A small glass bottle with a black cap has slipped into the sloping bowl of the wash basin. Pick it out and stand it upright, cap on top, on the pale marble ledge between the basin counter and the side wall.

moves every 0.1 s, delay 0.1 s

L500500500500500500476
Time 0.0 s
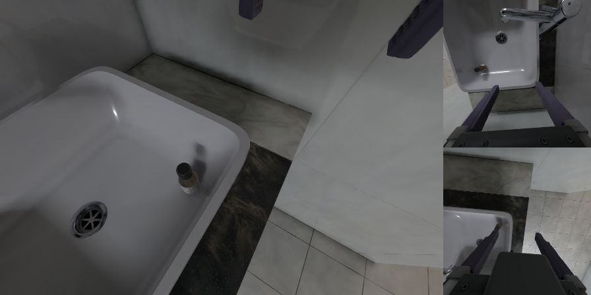C558 R514513277500600500586500449080e557457242 L446514300500600500414500551080e398461274

L503504497498495499500
L507509493496488498500
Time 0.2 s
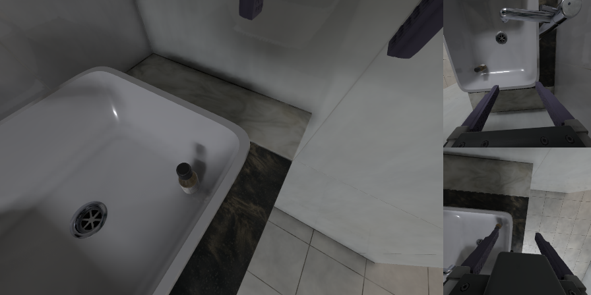C558 R514513277500600500586500449080e557457242 L446514300500600500414500551080e398461274

L509513490494483497500
L510514490494481497500
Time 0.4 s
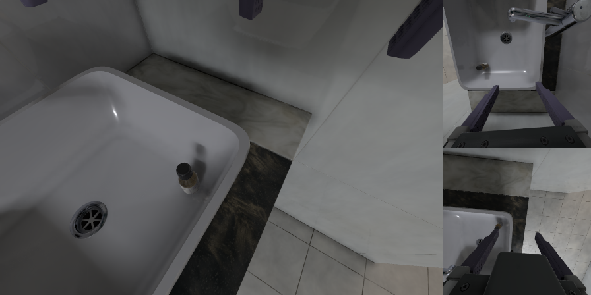C558 R514513277500600500586500449080e557457242 L448516298502600496409503541080e398460274

L511515490494481497500
L511515490494480497500
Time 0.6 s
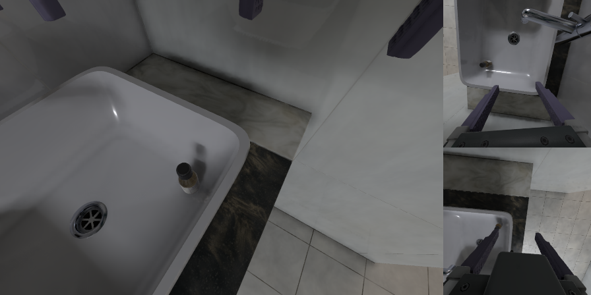C558 R514513277500600500586500449080e557457242 L450519296505600492404507529080e398460274

L511514490494481496500
L512514490493481496500
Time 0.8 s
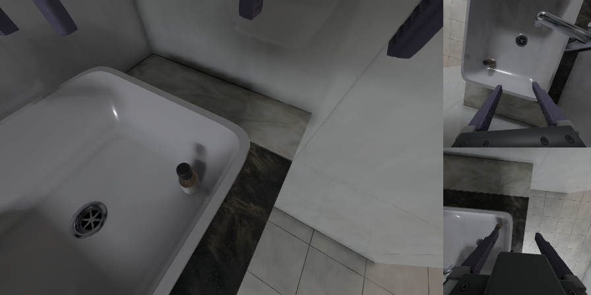C558 R514513277500600500586500449080e557457242 L452522294508599489402509515062e399458274

L512514490493481497500
L511514491494481497500
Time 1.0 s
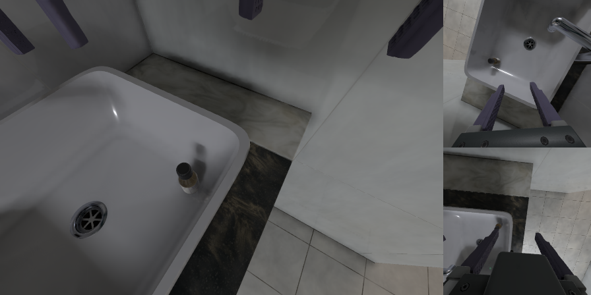C558 R514513277500600500586500449080e557457242 L454525292512598485401512501056e398459275

L511514491494481496500
L512514491494481496500
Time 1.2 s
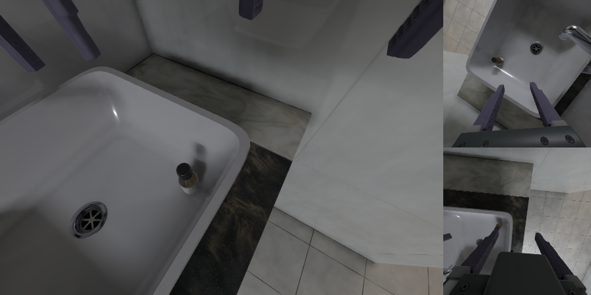C558 R514513277500600500586500449080e557457242 L456528290516597483402514487056e399459275

L511514491494481497500
L511515490494481497500
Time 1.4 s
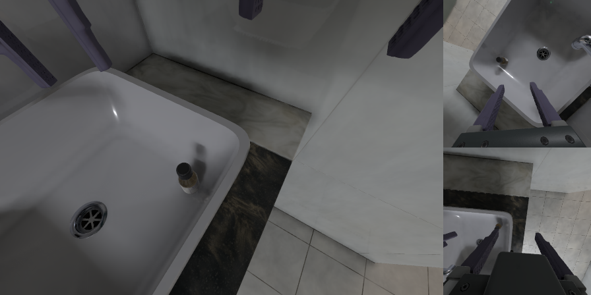C558 R514513277500600500586500449080e557457242 L459531288521596481405515473056e398461274

L512515490493481497500e498509496
L512514491493481497500e499504498
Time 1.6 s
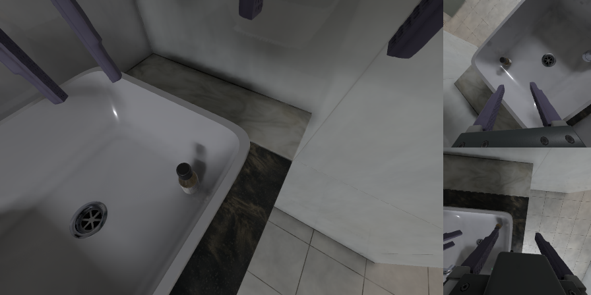C558 R514513277500600500586500449080e557457242 L461534286525595480410516460056e398464273

L511513492494481497500e498506498
L512514492494481496500e497515493
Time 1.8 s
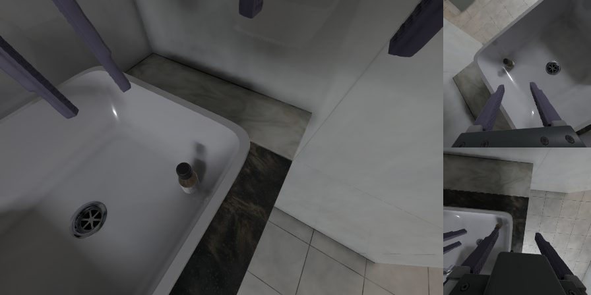C558 R514513277500600500586500449080e557457242 L463537285530593480416515447056e398465273

L512514491494481497500e496523490
L512514492494480497500e495530485
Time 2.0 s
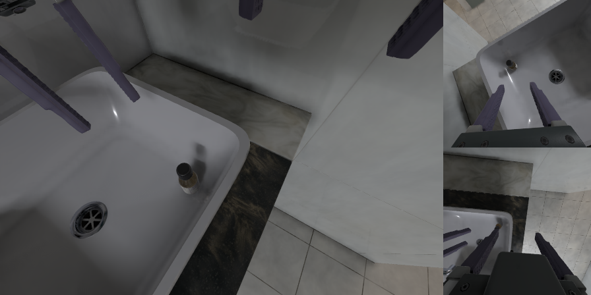C558 R514513277500600500586500449080e557457242 L465540283535592480424515436056e397468272

L511514492494480497500e497527485
L511514492494481497500
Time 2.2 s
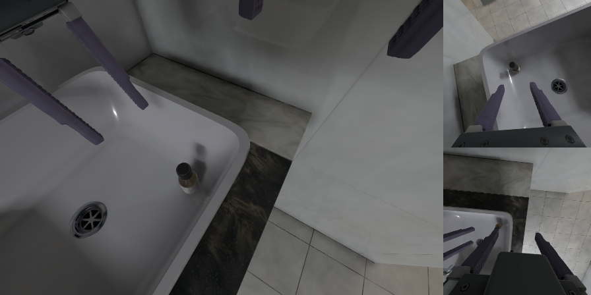C558 R514513277500600500586500449080e557457242 L468542281539590481435513425056e396473269

L511514492494481497500
L511514492494481497500
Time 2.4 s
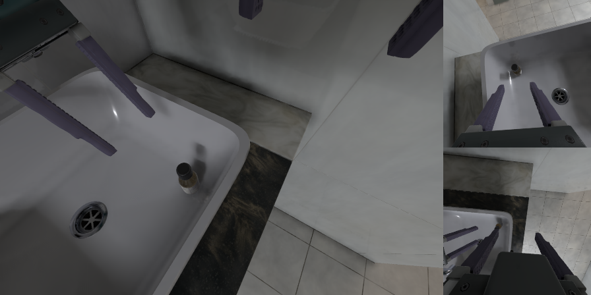C558 R514513277500600500586500449080e557457242 L470545279544588483445511417056e396478267

L511514492494481497500
L511514492494481497500
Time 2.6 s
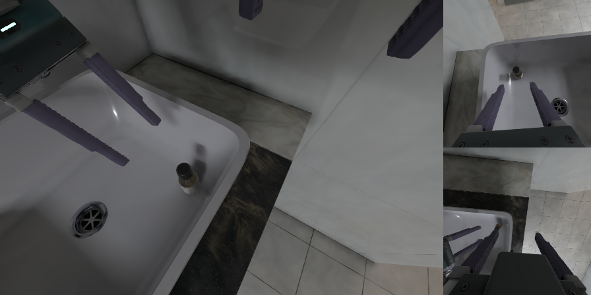C558 R514513277500600500586500449080e557457242 L472548278548587485457508410056e395481264

L511514492494481497500
L510514492494481497500
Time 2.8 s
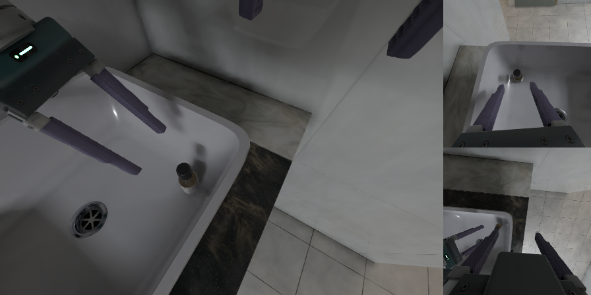C558 R514513277500600500586500449080e557457242 L475551276551585488470505405056e395485261

L508510495495486497500
hold
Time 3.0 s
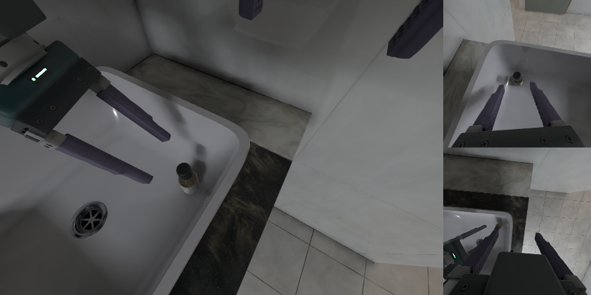C558 R514513277500600500586500449080e557457242 L477554275554583491483501402056e396489257

L501501500500498500500
hold
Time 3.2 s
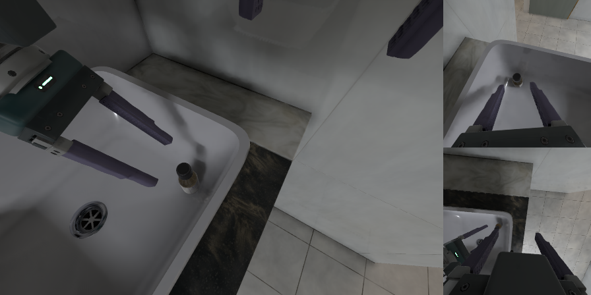C558 R514513277500600500586500449080e557457242 L477555274555583492486500401056e396490255

hold
hold
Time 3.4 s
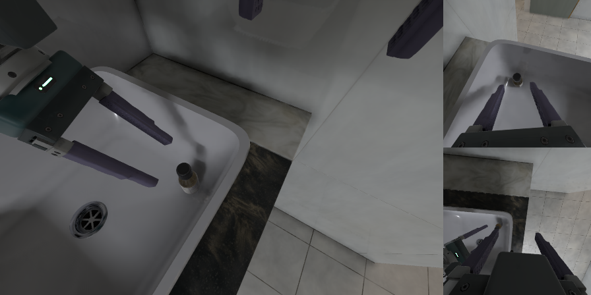C558 R514513277500600500586500449080e557457242 L477555274555583492486500401056e396491255

L506512500
L512525499
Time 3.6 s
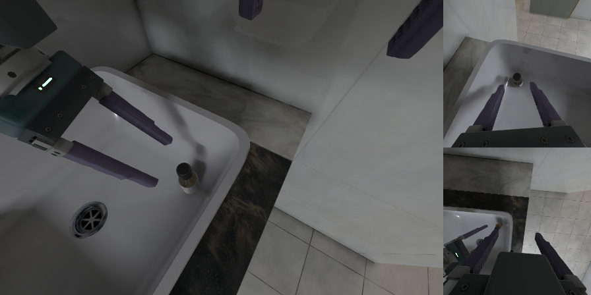C558 R514513277500600500586500449080e557457242 L477555274555583492486500401056e396491255

L517534498
L518536498
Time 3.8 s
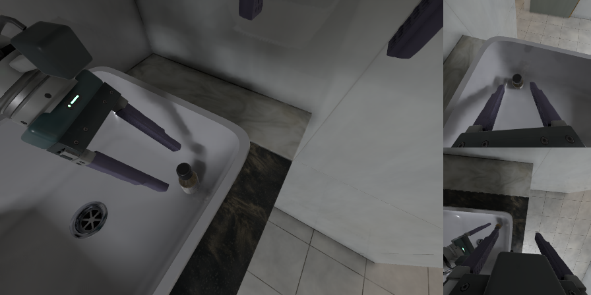C558 R514513277500600500586500449080e557457242 L480561274555583492486500401056e399495254

L516531498
L512522498
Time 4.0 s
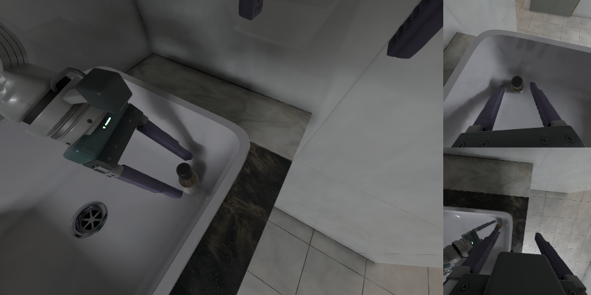C558 R514513277500600500586500449080e557457242 L484568274555583492486500401056e403502253

L506512500500500500500
hold
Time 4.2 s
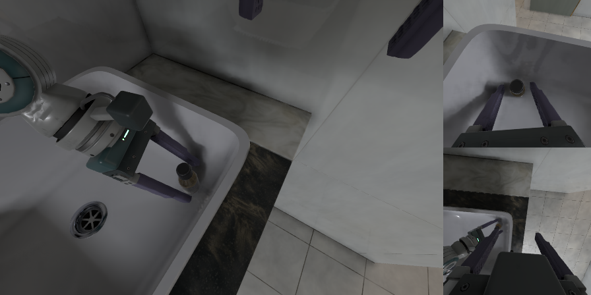C558 R514513277500600500586500449080e557457242 L486572273555583492486500401056e407505252

hold
L499500499500500500460
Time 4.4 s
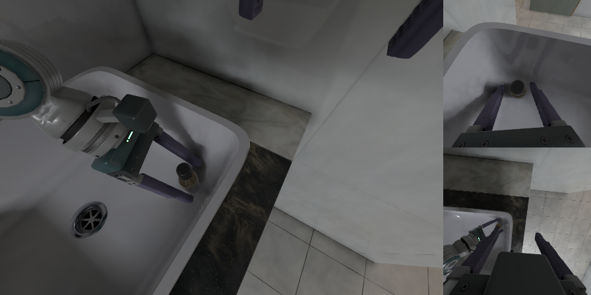C558 R514513277500600500586500449080e557457242 L487573273555583492486500401056e408506252

L499500500500500500460
L500500500500500500460
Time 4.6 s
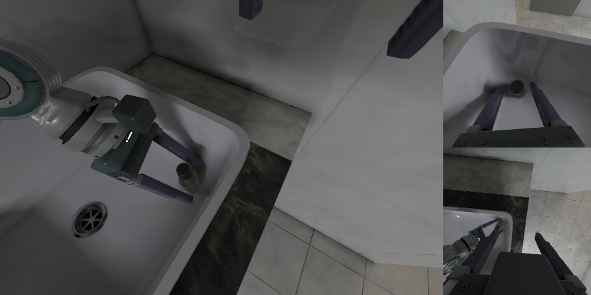C558 R514513277500600500586500449080e557457242 L486573273555583492486500401056e407506252

L500500500500500500460
L500500500500500500460
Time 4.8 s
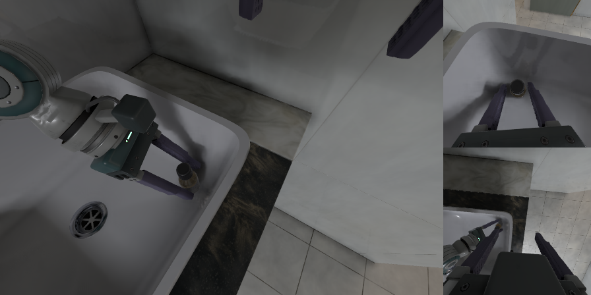C558 R514513277500600500586500449080e557457242 L486573273555583492486500401041e407506252

L500500500500500500463
hold
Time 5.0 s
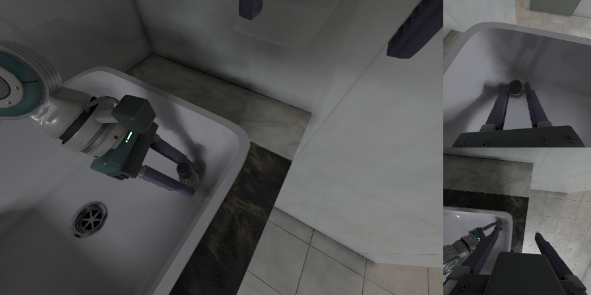C558 R514513277500600500586500449080e557457242 L486573273555583492486500401031e407506252

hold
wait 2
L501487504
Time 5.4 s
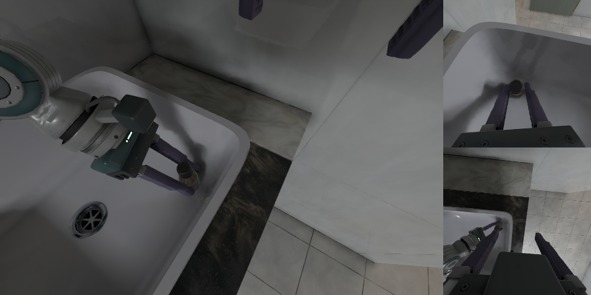C558 R514513277500600500586500449080e557457242 L486573273555583492486500401031e407506252

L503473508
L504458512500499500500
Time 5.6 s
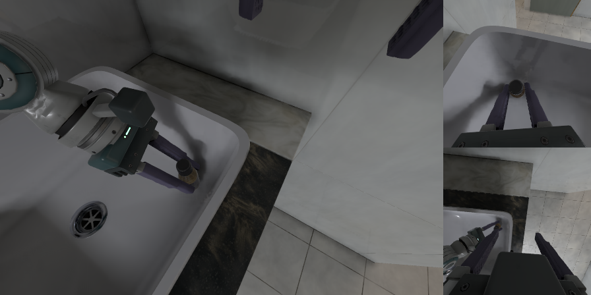C558 R514513277500600500586500449080e557457242 L487570274555583492486500401031e407506252

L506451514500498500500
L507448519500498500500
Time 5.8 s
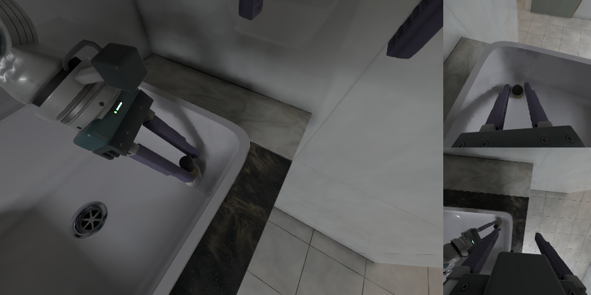C558 R514513277500600500586500449080e557457242 L488561277555583493487500401032e406504255

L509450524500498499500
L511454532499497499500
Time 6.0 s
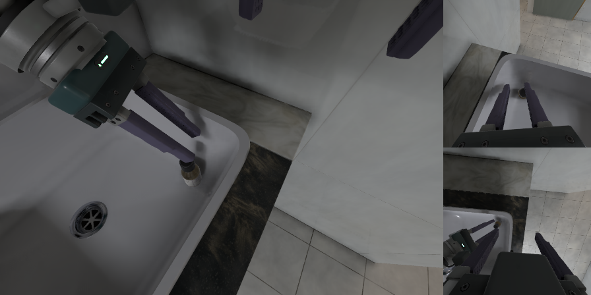C558 R514513277500600500586500449080e557457242 L489550281555583494488500401029e406502259

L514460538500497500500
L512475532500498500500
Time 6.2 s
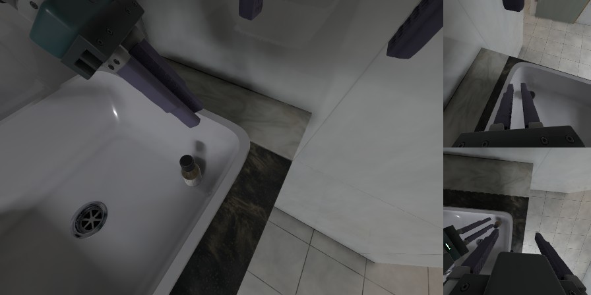C558 R514513277500600500586500449080e557457242 L491541288556583495490500400011e408500264

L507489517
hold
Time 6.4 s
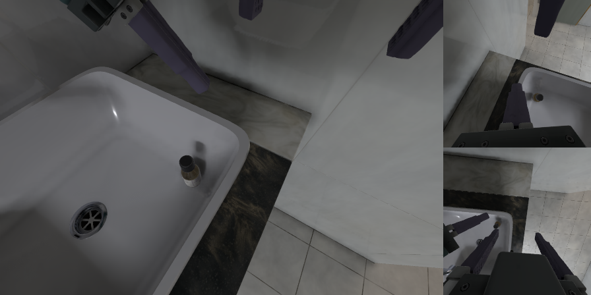C558 R514513277500600500586500449080e557457242 L493537294556583495491500400000e412500270

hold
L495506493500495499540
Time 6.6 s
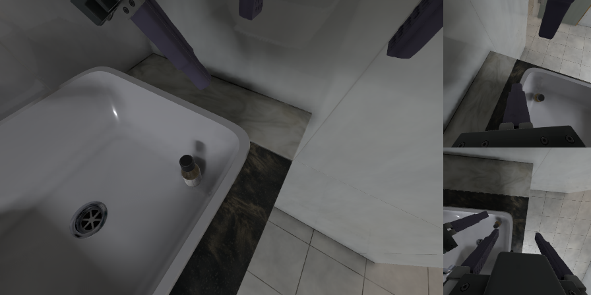C558 R514513277500600500586500449080e557457242 L494537294556583495491500400000e413500271

L489512487500490497540
L484517480501487496540
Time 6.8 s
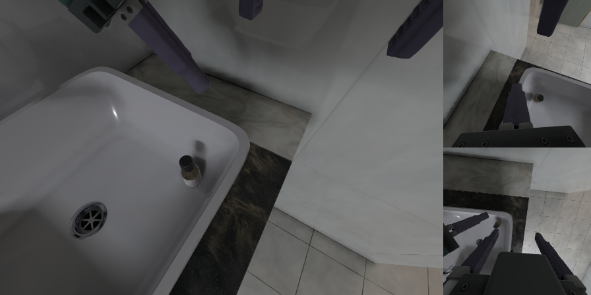C558 R514513277500600500586500449080e557457242 L492538293557582498496500400000e412500269

L484518478501485496540e476504454
L483519476501484495540e485510440
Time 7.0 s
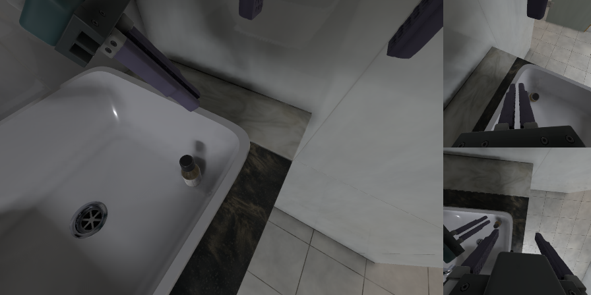C558 R514513277500600500586500449080e557457242 L489542288559581504505501400011e406500263

L482520476501484495500e494514427
L481520477501484496500e502509422
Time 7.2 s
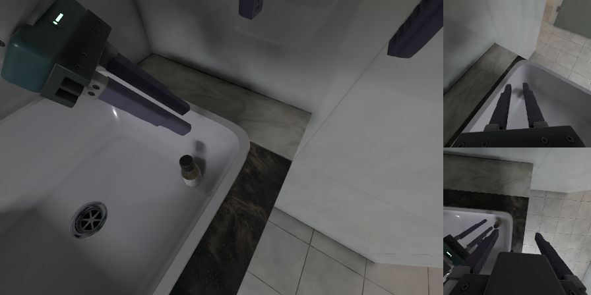C558 R514513277500600500586500449080e557457242 L486545284561578511517501401029e403502251

L481520478500484496500e510502421
L482519479500485497500e513494430
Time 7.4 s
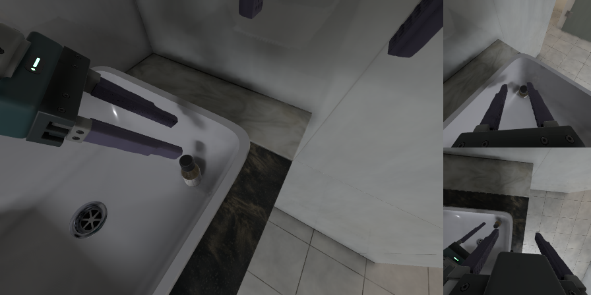C558 R514513277500600500586500449080e557457242 L482549279562576518528501404046e403504236

L484516483500488498500e510489448
L491510489501493499500e505491471
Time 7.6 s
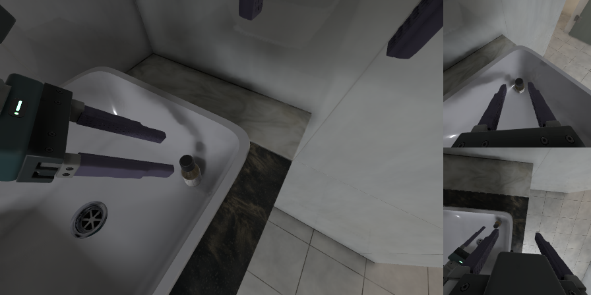C558 R514513277500600500586500449080e557457242 L478553275562575525537500407047e405503221

L496504496
L500501500500499500500
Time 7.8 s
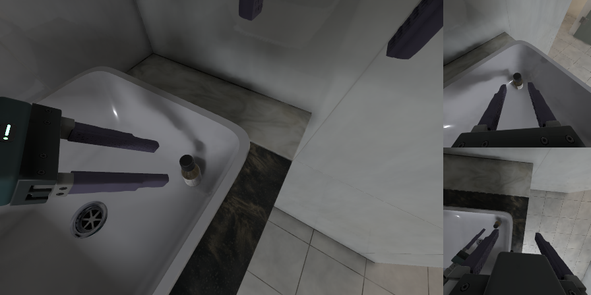C558 R514513277500600500586500449080e557457242 L477554273561574528541501409047e407500214

hold
hold
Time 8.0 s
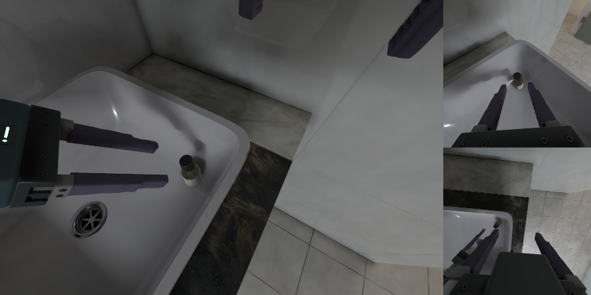C558 R514513277500600500586500449080e557457242 L477554273561574528542500409047e407500213

L500500499
hold
L504506501
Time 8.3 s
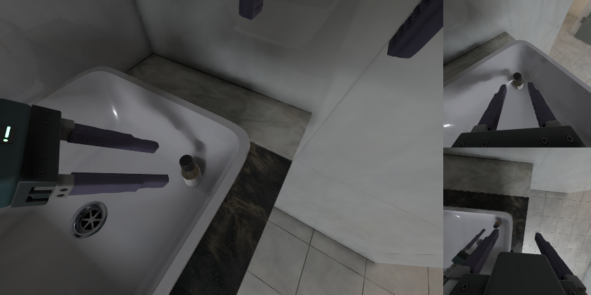C558 R514513277500600500586500449080e557457242 L477555273561574528542500409047e407500213

L510516505
L516527508
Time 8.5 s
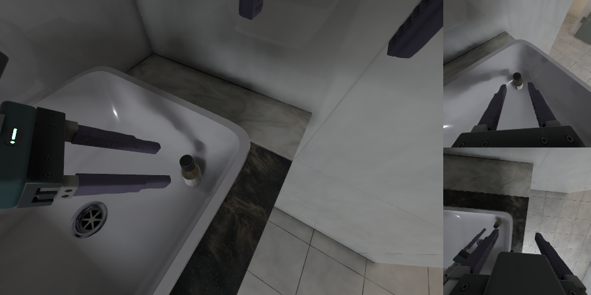C558 R514513277500600500586500449080e557457242 L478556274561574528542500409047e407501213

L519533509
L518531508
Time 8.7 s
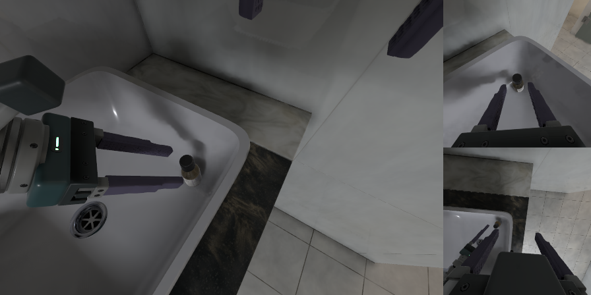C558 R514513277500600500586500449080e557457242 L481562275561574528542500409047e411505215

L515524506
L509515504
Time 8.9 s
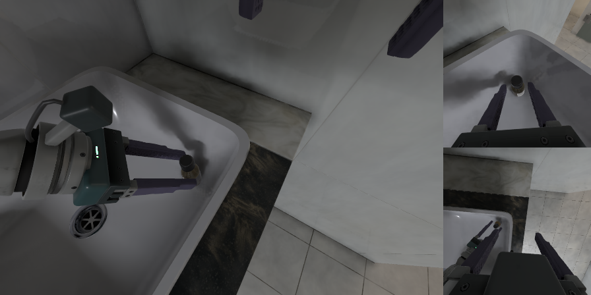C558 R514513277500600500586500449080e557457242 L485568277561574528542500409047e415509217

hold
L500502501
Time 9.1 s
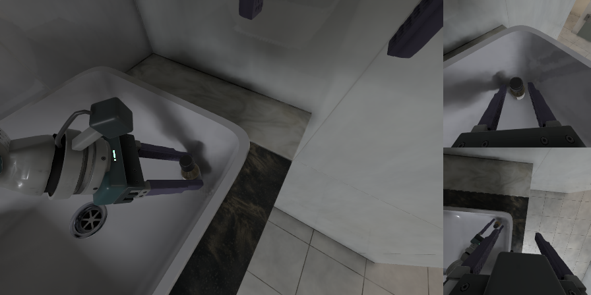C558 R514513277500600500586500449080e557457242 L487571278561574528541500409047e417511219

hold
L500500500500500500460
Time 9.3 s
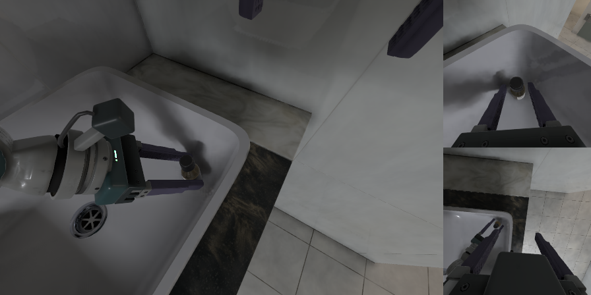C558 R514513277500600500586500449080e557457242 L487571278561574528542500409047e418511219

L500499500500500500460
L500500500500500500460
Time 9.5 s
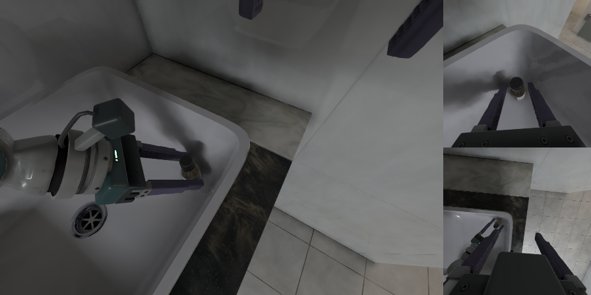C558 R514513277500600500586500449080e557457242 L487571278561574528541500409047e418511219

L500500500500500500460
L500500500500500500465
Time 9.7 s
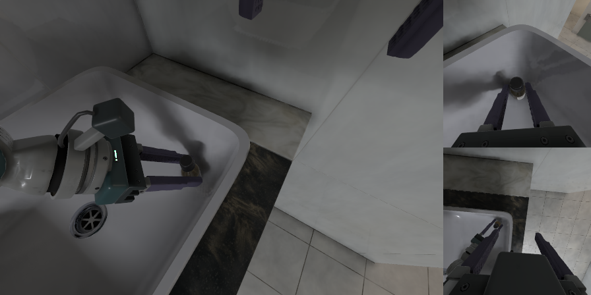C558 R514513277500600500586500449080e557457242 L487571278561574528542500409032e418511219

hold
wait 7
R500498500 L500497500
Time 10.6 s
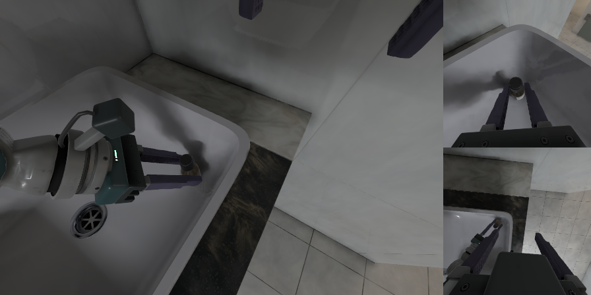C558 R514513277500600500586500449080e557457242 L487571278561574528542500409031e418511219

R500491500e500491500 L500491500e498491502
R500482500e500482500 L500483500e498482503
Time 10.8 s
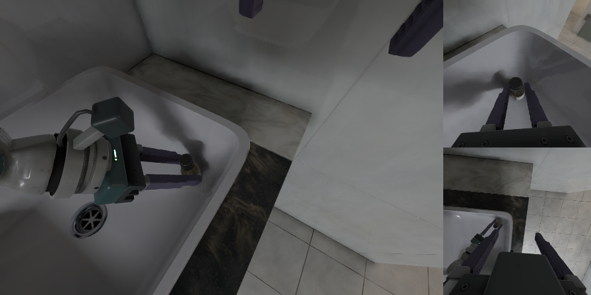C558 R514512277500600500586500449080e557457242 L487570278561574528542500409031e418511219

R500476501e500476500 L500476500e499476502
R500476500e500476500 L500475500e500476500
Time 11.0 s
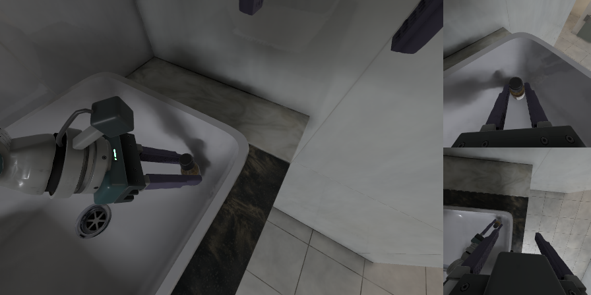C558 R514512277500600500586500449080e557458242 L487571278561574528542500409031e417512219

R500479500e500478500 L500478500e500477500
R500486500e500484500 L500486500e500483501
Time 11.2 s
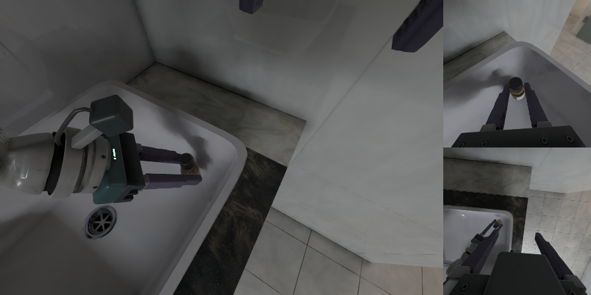C558 R514512277500600500586500449080e557458242 L487570278561574528542500409031e417512219

L500494500e500492501
Le500499500
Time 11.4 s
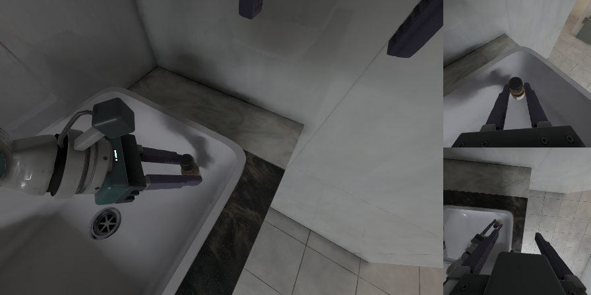C558 R514513277500600500586500449080e557458242 L487571278561574528542500409031e417512219

hold
R500499500
